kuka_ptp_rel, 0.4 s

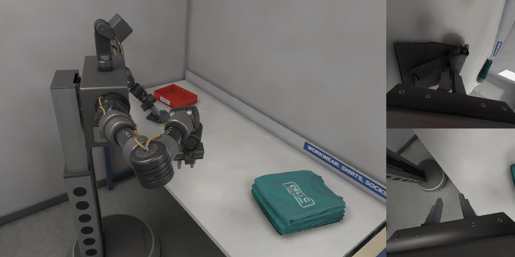R joints 128 77 -113 142 -72 24 73, 329 -341 271, 1 34 -94, 100 -5 0, 39. L joints 67 92 -134 108 18 16 -37, 332 473 34, 59 -52 -62, 46 -42 79, 8. Torso joints 792. Base. Camera 99 -1268 1046, 22 82 -53, 97 -23 6

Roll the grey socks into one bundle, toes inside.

L: PTP_REL {A1 0.00, A2 0.09, A3 0.09, A4 -0.09, A5 -0.08, A6 0.29, A7 -0.02}
L: GRIP(23.3)
